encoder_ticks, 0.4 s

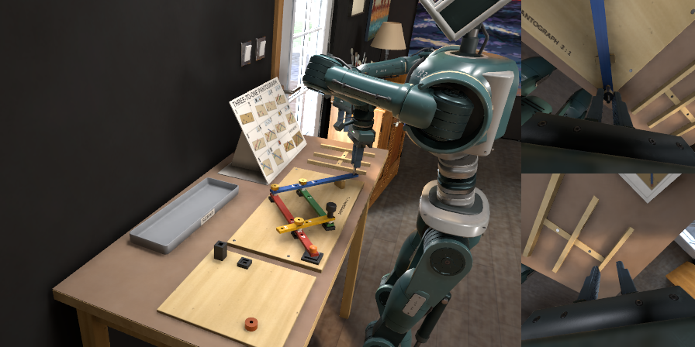R joints 76 80 -88 109 -96 80 -20, 389 -400 98, 0 0 -100, 76 -65 0, 30. L joints 98 -10 -111 102 93 -66 -40, 275 -109 83, 1 0 -100, 50 -87 0, 17. Torso joints 489. Base. Camera 74 1211 642, 34 -84 -43, -92 -40 4
2915,2955,1050,3293,952,2960,1825,30,3164,1932,781,3211,3107,1294,1598,17,489,0,0,2048

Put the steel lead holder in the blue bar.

2915,2955,1050,3293,952,2960,1825,30,3152,1927,768,3204,3094,1302,1599,0,489,0,0,2048
